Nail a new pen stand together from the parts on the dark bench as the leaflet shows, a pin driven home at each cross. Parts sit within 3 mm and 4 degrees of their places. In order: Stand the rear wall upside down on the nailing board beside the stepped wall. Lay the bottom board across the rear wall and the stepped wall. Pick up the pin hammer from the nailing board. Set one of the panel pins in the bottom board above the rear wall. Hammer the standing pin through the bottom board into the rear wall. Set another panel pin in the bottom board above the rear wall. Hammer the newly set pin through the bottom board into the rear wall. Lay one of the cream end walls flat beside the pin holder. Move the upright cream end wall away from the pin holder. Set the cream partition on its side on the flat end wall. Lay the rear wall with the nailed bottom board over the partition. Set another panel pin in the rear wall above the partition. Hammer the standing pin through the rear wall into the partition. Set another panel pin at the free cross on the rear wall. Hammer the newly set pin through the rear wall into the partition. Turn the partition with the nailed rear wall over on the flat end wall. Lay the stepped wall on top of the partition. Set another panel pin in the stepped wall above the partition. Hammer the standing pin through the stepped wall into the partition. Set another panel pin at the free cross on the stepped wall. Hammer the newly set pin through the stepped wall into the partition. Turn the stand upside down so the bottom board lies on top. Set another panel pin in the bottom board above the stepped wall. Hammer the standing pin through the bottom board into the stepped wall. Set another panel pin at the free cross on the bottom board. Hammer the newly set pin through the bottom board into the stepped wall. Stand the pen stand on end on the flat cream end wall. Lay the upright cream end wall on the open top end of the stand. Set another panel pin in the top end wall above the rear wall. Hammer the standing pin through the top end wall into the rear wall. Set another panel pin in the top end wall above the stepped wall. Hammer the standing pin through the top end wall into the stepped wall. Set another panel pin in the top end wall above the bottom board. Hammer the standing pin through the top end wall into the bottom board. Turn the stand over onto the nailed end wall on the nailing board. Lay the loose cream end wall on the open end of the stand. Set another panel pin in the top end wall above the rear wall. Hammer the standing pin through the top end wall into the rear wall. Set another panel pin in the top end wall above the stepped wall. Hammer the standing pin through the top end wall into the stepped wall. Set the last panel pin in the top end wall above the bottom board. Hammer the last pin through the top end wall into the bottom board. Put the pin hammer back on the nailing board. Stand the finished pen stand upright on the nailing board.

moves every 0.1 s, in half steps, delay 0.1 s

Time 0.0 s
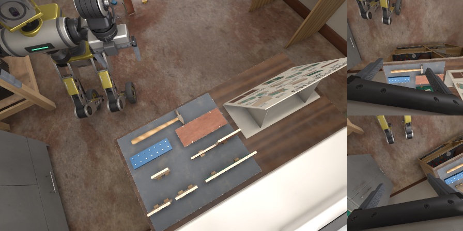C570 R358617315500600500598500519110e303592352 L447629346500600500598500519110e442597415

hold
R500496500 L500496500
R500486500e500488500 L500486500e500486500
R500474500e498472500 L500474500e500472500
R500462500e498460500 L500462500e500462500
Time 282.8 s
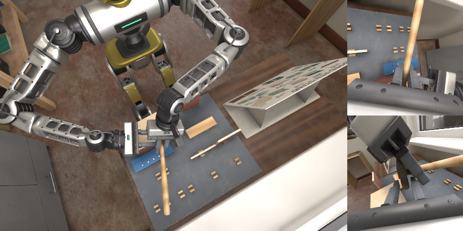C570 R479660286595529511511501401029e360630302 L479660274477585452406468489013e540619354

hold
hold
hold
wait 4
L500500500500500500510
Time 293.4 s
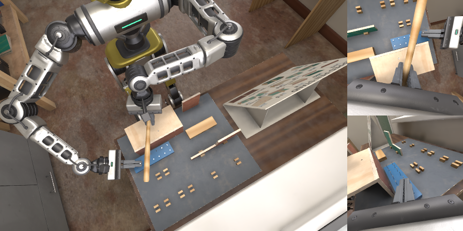C570 R455688265591542507508500400001e357637305 L468661300501595469400500498012e532610349

R503416526500488500500
R504422552502482500500
R508448582500482500500
R512480608500484500500
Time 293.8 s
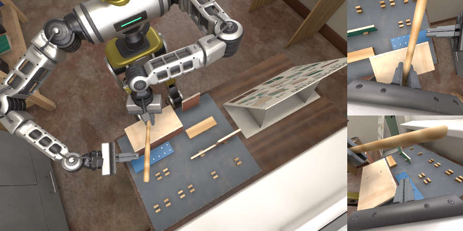C570 R456672273589542516518500402001e354628306 L468661300501595469400500498012e532609349

R512498618500484500500
R513502616500484500500
R525508605500488500500
R536514589500490500500
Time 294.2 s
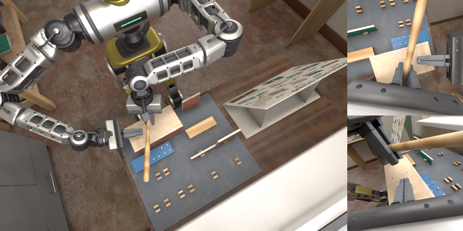C570 R459671297587543525528500404001e349625310 L468661300501595469400500498012e532609349

R539516561
R536516536e525514481
R522510516e519502484
hold
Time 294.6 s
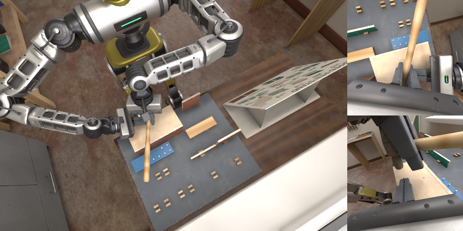C570 R467674309586543528532500405001e352628307 L468661300501595469400500498012e532609349

hold
hold
R500504500501500496500
R500508500503500493500
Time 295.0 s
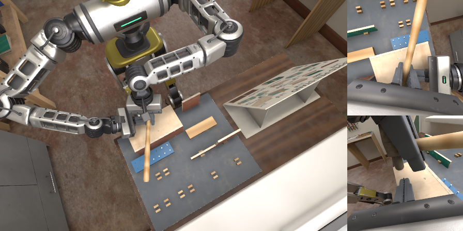C570 R467674309586542528531500405001e353627307 L468661300501595469400500498012e532609349

R498510502
R500510502502500498500
R500506500
hold
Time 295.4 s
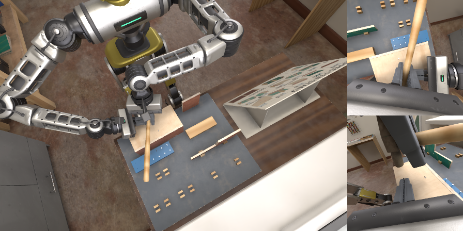C570 R467676309588539529532500405001e353630307 L468661300501595469400500498012e532609349

hold
L502510500
L504564501500498498500
L506604501
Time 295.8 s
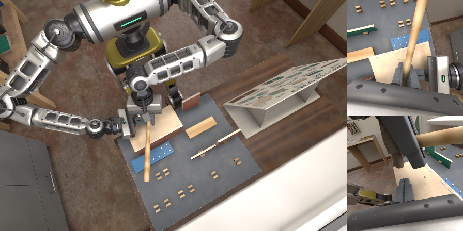C570 R467676309588539529532500405001e353630307 L468663300501595469400500497012e532609349

L498524502
L496444503
L498494498
L504570499
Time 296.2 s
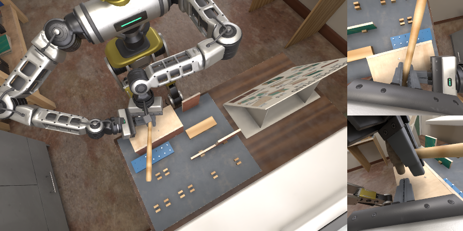C570 R467676309588539529532500405001e353630307 L468665300502595468400501497012e532612349

L502522500
L498436500
L495442497
L498494500
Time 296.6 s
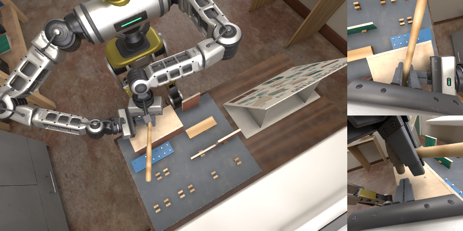C570 R467676309588538529532500405001e353630307 L468663300502595468400501497012e532612349

L502536500
L502538498
L502528500
L500518500
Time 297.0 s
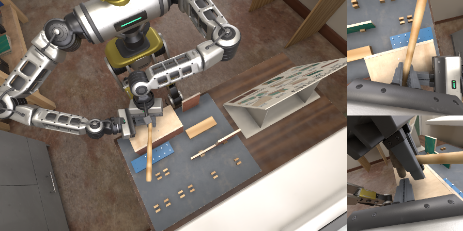C570 R467676309588539529532500405001e353630307 L468670300502595469400501497012e532613349

L500508500
L500506500
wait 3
L500484500
L498460500498500500500
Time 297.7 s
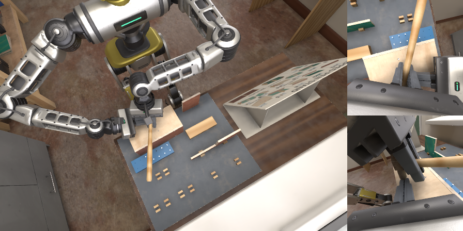C570 R467676309588539529532500405001e353630307 L468671300502595469400501497012e532614349

L498446500496500501500
L498452502496500503500
L500472500
hold
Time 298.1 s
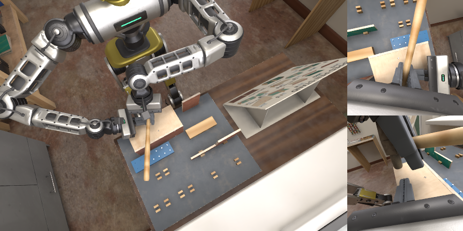C570 R467676309588539529532500405001e353630307 L468661301501594467400500497012e533610349

L500498498
hold
hold
hold
R500500500500500500500
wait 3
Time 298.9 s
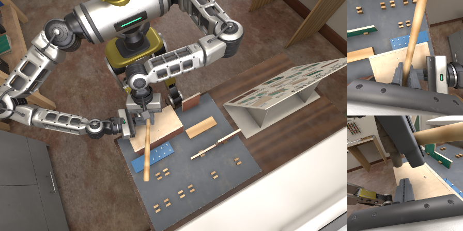C570 R467676309588538529532500405001e353630307 L468661300501594467400499497012e533610349

R500500500500500500510
R500500500500500500507
hold
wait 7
R498500498500500502500
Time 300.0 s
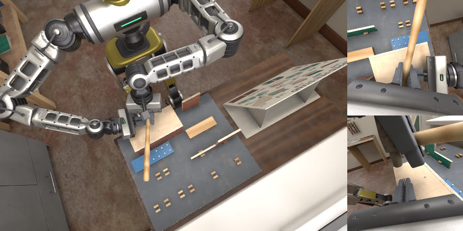C570 R467676309588538529532500405005e353630307 L468661300501594467400499497012e533610349

R496500499
R493500497
R496504499
R500508500500500500495
